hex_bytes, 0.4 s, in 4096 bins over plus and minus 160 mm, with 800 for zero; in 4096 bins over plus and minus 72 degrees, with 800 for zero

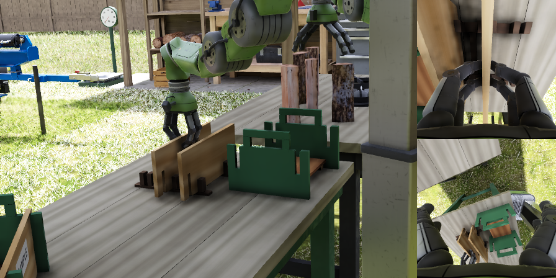R 339 266 1919, 0 100 -1, 68 0 -73, 126, tips 19 -94 133, 18 95 133, -18 94 133, -18 -95 133. L -100 466 1696, 0 100 0, -89 0 46, 5, tips 18 10 145, 18 -11 146, -18 -11 146, -18 10 146. Base. Camera 583, -2 26 96, 100 6 0

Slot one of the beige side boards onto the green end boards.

8008008008008008000008008008008008008008008008008008008007F58007F3800800800FFF800800800800800800800800800800800800800800800
